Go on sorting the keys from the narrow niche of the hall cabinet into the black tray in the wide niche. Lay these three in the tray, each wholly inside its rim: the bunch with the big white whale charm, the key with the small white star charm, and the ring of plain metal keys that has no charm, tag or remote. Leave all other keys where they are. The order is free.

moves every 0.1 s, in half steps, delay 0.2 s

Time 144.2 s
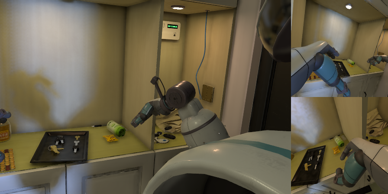C513 R495583482427568493506516599018t524531634i525585635m509554593e598629428 L408566399564555554535542416119t521514652i530370654m506370654e432627285

R600506539494496505500
R589514562494494505500
R569520581495494504500
R548526594500492503500
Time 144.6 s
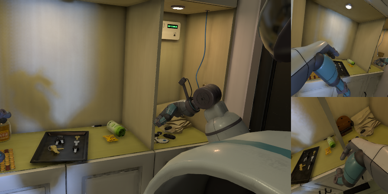C513 R516583487424564488502521598018t524531634i525585635m509554593e614633424 L408565399564555554535542416119t521514652i530370654m506370654e432627285

R525528603503492500500
R506532604504492499500
R492532605508490494500
R483536603512486489500
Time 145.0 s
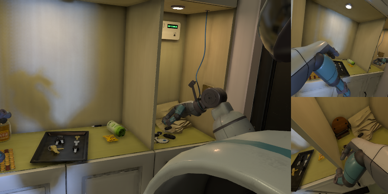C513 R525589507424563483496521598018t524531634i525585635m509554593e621630426 L408566399564555554535541416119t521514652i530370654m506370654e432627285

R481536603517484485500
R481536600519484482500
R483534596521482478500
R485532592522482476500
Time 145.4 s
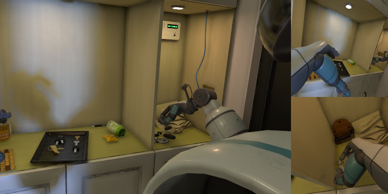C513 R522596529432570480485514598018t524531634i525585635m509554593e618621434 L408566399564555554535541416119t521514652i530370654m506370654e432627285

R487532584524482478500
R488530575522484479500
R491522559519488482500
R493514537512492486500
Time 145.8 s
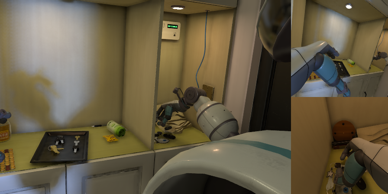C513 R520604548447583482473503596018t524531634i525585635m509554593e612609443 L408566399564555554535541416119t521514652i530370654m506370654e432627285

R496508518507496493500
hold
hold
hold
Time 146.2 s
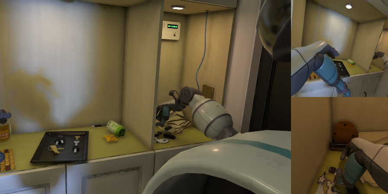C513 R520607556454588485467499594018t524531634i525585635m509554593e607602447 L408566399564555554535541416119t521514652i530370654m506370654e432627285

R488514494
R476528490502498499500
R464546484502496499500
R461550484500496500500
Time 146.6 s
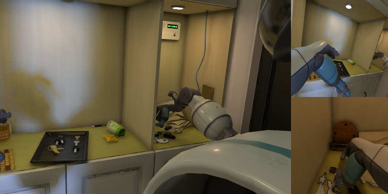C513 R518609555454588486467498595018t524531634i525585635m509554593e607603447 L408566399564555554535541416119t521514652i530370654m506370654e432627285

R472550488
R490536497
R500526500
R502518499
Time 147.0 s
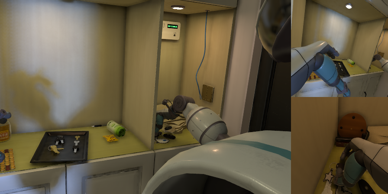C513 R512618552455588485465498594018t524531634i525585635m509554593e604607445 L408566399564555554535541416119t521514652i530370654m506370654e432627286

R499510498
hold
hold
Rt500499500
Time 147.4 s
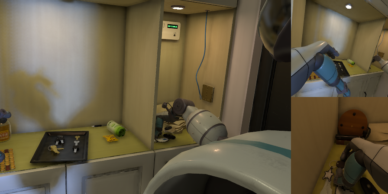C513 R512621552455588485465498594018t524532633i525585635m509554593e604609444 L408566399564555554535542416119t521514652i530370654m506370654e432627285

hold
Rt500502500i500498500
Rt500504500i501495500
hold
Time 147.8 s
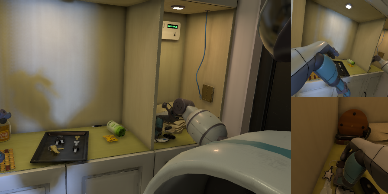C513 R512621552455588485465498594017t525532633i525585635m509554593e604609444 L408566399564555554535541416119t521514652i530370654m506370654e432627285

Ri500495500
Rt499502500i500495500
Ri500495500
Rt499498501i500499500
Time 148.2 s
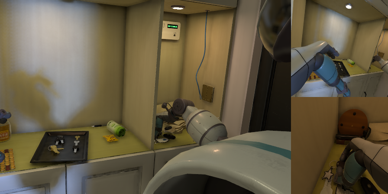C513 R512622552455588485465498594011t525535633i526580635m509554593e604609444 L408566399564555554535541416119t521514652i530370654m506370654e432627285

Rt499500500i500499499m500500499
Rt500503499i501497498m500500496
Ri501496498
Rm500500496
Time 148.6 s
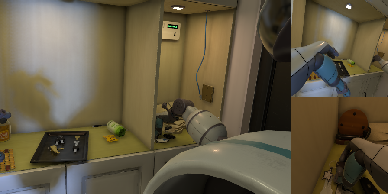C513 R512622552455588485465498594010t525535633i526578635m509554592e604609444 L408566399564555554535541416119t521514652i530370654m506370654e432627285

Rt500505499i501495499m500500496
Rm500500496
Rm500500496
Ri500495498m500500496
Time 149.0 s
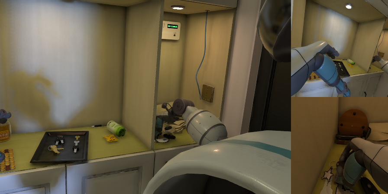C513 R512622552455588485465498594009t525536633i527577635m509554586e604609444 L408566399564555554535541416119t521514652i530370654m506370654e432627285

R500500500m500500496
R500494500m500500496
R501486502m500501497
R501476502t500503499i501497499
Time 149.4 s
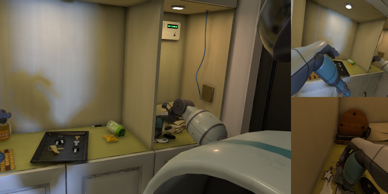C513 R512621552455588485465498594009t525537633i526577635m509555581e604609444 L408566399564555554535541416119t521514652i530370654m506370654e432627285

R500468500t500502499i500498499m500501501
R500458500m500500503
R502448499m500499504
R507438500t500503499i500497499
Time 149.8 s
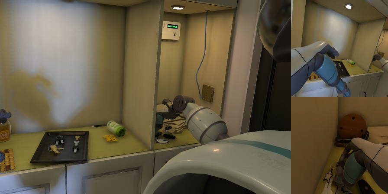C513 R512616552455588485465498594009t525537633i526577636m509556580e604607445 L408566399564555554535541416119t521514652i530370654m506370654e432627285

R510436500
R513444501
R512460499
R507480500
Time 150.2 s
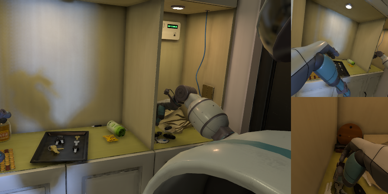C513 R514602552455588485466498594009t525537633i526577636m509555583e604602448 L408566399564555554535541416119t521514652i530370654m506370654e432627285

hold
hold
hold
R505498484499506506500
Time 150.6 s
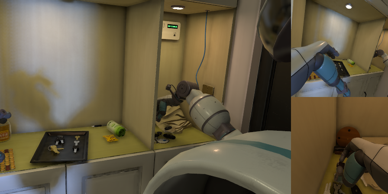C513 R515599552455588485465498594009t525537633i526577636m509555583e605601448 L408566399564555554535541416119t521514652i530370654m506370654e432627285

R511496465500512510500
R522496442499520516500i501496498m500500501
R527492424498526521500m500501500
R532494408498528524500t501504499i501495498m500501499
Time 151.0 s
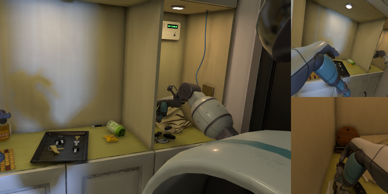C513 R517598545448585489474496596009t525537633i526577636m509555583e610609444 L408566399564555554535541416119t521514652i530370654m506370654e432627285

R535496401496528525500m500501497
R540494395496528522500t501505498i501494497m500500497
R540492392497526520500t500506498m500500497
R534490389496522515500
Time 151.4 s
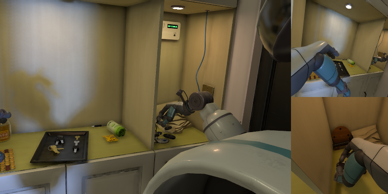C513 R522597528434576499493495600009t525537633i526577636m509556581e619623432 L408566399564555554535541416119t521514652i530370654m506370654e432627285

R516490389494518512500i501493497
R484488393494514509500
R453488401496510508500e467532467
R425488416496508505500e445520485
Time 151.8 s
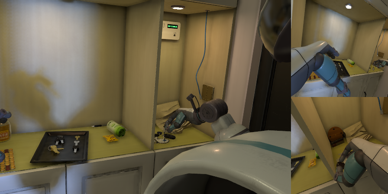C513 R527593502427567510511497599008t525537633i526577636m509556579e624639414 L408565399564555554535542416119t521514652i530370654m506370654e432627285

R408488434495504504500
R394486453497502502500
R388488472496502501500
R385490492t500505499i501494497
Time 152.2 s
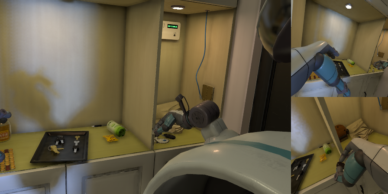C513 R509591488425565512516500599008t525537633i526576636m509556579e610642412 L408565399564555554535541416119t521514652i530370654m506370654e432627286

R386490506t500504499
R388492519499498498500e416470524
R389492528t500505499i501493497e420464526
R390494535e439452539
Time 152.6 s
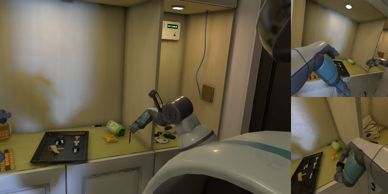C513 R488589488425565511516502599008t526537633i526576636m509556579e594640415 L408566399564555554535541416119t521514652i530370654m506370654e432627285

R392498539502500499500e452446547
R397500545500498497500t500505498e452444542
R395504546500498497500e457438546
R395508546503498498500e457436543
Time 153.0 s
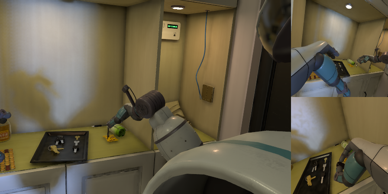C513 R465588495426567510515502599008t526538633i526576636m509556579e580630423 L408566399564555554535541416119t521514652i530370654m506370654e432627285

R398514549506498498500e462432543
R398518547506496498500e463426541
R402524546505496496500e457428533
R407542538503496498500e444448508
